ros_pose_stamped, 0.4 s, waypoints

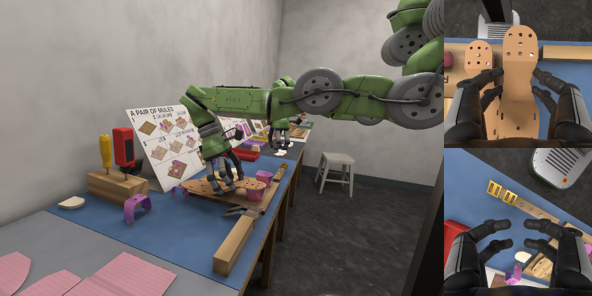R 450 -182 102, 0 0 -100, -50 87 0, 18, tips 19 -17 130, 18 16 131, -18 17 131, -18 -16 131. L 498 208 84, -45 0 -89, -1 100 0, 46, tips 19 31 146, 18 -31 146, -18 -34 147, -18 33 147. Base. Camera 286 757 347, 39 -88 -26, -91 -42 4
right_pose: {position: {x: 0.4498, y: -0.1819, z: 0.1022}, orientation: {x: -0.259, y: 0.966, z: 0.000, w: 0.003}}
right_gripper: {position: 0.0178}
right_thumb: {thumb_x: 0.0188, thumb_y: -0.0173, thumb_z: 0.1304}
right_index: {index_x: 0.0184, index_y: 0.0165, index_z: 0.1306}
right_middle: {middle_x: -0.0184, middle_y: 0.0171, middle_z: 0.1305}
right_ring: {ring_x: -0.0184, ring_y: -0.0164, ring_z: 0.1307}
left_pose: {position: {x: 0.4984, y: 0.2083, z: 0.0840}, orientation: {x: 0.003, y: -0.972, z: 0.001, w: 0.233}}
left_gripper: {position: 0.0457}
left_thumb: {thumb_x: 0.0186, thumb_y: 0.0310, thumb_z: 0.1465}
left_index: {index_x: 0.0184, index_y: -0.0308, index_z: 0.1462}
left_middle: {middle_x: -0.0184, middle_y: -0.0342, middle_z: 0.1466}
left_ring: {ring_x: -0.0184, ring_y: 0.0330, ring_z: 0.1467}
base: {forward: 0.0000, left: 0.0000, turn_left: 0.000}

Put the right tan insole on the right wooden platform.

right_pose: {position: {x: 0.4501, y: -0.1822, z: 0.1020}, orientation: {x: -0.259, y: 0.966, z: 0.001, w: 0.003}}
right_gripper: {position: 0.0182}
right_thumb: {thumb_x: 0.0188, thumb_y: -0.0172, thumb_z: 0.1304}
right_index: {index_x: 0.0184, index_y: 0.0168, index_z: 0.1307}
right_middle: {middle_x: -0.0184, middle_y: 0.0174, middle_z: 0.1307}
right_ring: {ring_x: -0.0184, ring_y: -0.0167, ring_z: 0.1309}
left_pose: {position: {x: 0.5112, y: 0.0608, z: 0.0758}, orientation: {x: 0.003, y: -0.971, z: 0.003, w: 0.237}}
left_gripper: {position: 0.0309}
left_thumb: {thumb_x: 0.0187, thumb_y: 0.0257, thumb_z: 0.1456}
left_index: {index_x: 0.0184, index_y: -0.0236, index_z: 0.1447}
left_middle: {middle_x: -0.0184, middle_y: -0.0249, middle_z: 0.1449}
left_ring: {ring_x: -0.0184, ring_y: 0.0236, ring_z: 0.1449}
base: {forward: 0.0001, left: 0.0001, turn_left: 0.000}
